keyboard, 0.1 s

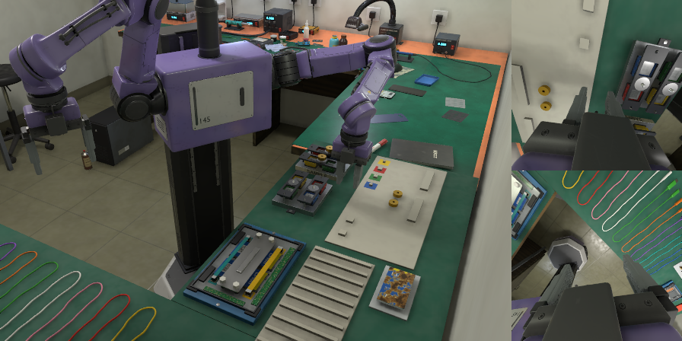R -394 473 804, 0 100 0, -88 0 -47, 94. L 247 687 1047, -1 100 0, -88 -1 47, 36. Base. Camera 1563, 0 53 85, 100 1 0

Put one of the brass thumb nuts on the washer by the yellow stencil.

L> d20 f4 s4
